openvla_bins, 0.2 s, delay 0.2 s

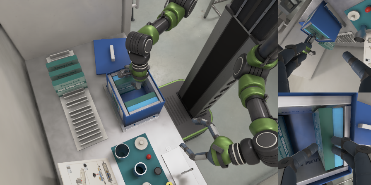R -35 -59 958, -27 21 94, -37 -92 9, 26, tips 0 -22 145, 12 21 146, -12 21 146. L 174 142 732, -62 -30 72, -50 86 -7, 74, tips 0 46 146, 12 -45 147, -12 -45 147. Base. Camera 1823, 9 -45 -89

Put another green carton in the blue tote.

128 127 128 128 128 128 58 128 128 128 128 128 128 128 128 128 128 128 128 128 128 128 151 128 128 128 128 128 128 128 128 128 128 128 128
